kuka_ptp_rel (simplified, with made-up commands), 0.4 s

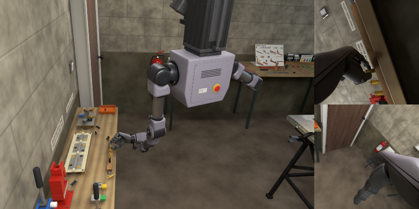R joints 2 62 133 47 -81 37, 454 -396 1216, 0 0 -100, 100 0 0, 96, tips 15 -12 123, 26 105 124, 5 106 125, -16 106 122, -40 102 103. L joints -1 -3 42 -101 -92 67, 287 403 897, -47 87 -10, -82 -48 -31, 1, tips 15 -36 124, 21 -58 125, 5 -45 63, -12 -43 55, -28 -40 51. Torso joints 792. Base. Camera -965 788 1892, 77 -43 -46, -46 -88 5

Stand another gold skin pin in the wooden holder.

L: PTP_REL {A1 0.18, A2 -0.01, A3 -0.50, A4 0.03, A5 -0.07, A6 0.32}
L: GRIP(3.1)
L: SET_thumb({thumb_x -0.5, thumb_y 4.1, thumb_z 1.0})
L: SET_index({index_x 0.1, index_y -4.2, index_z 0.8})
